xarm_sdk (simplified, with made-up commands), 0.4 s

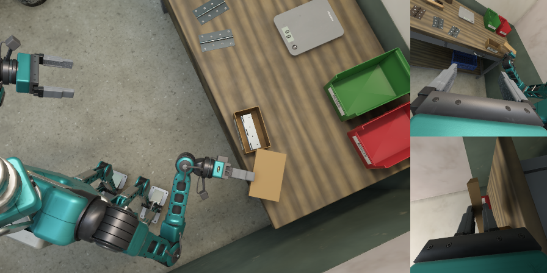R 304 -515 92, 17 -98 -8, -1 8 -100, 21. L 366 64 271, 35 -79 -50, -78 -54 32, 94. Camera 228 -395 1106, 14 6 -99, 36 -93 0
right.set_servo_cartesian([304.2, -514.6, 91.6, -94.5, 0.2, -170.3])
right.set_gripper_position(192)
left.set_servo_cartesian([365.9, 64.3, 271.0, 147.5, -53.7, -27.8])
left.set_gripper_position(850)

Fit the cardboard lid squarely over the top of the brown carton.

right.set_servo_cartesian([363.6, -478.2, 109.5, -97.8, -0.1, -156.2])
right.set_gripper_position(180)
left.set_servo_cartesian([366.0, 64.4, 271.0, 147.5, -53.7, -27.8])
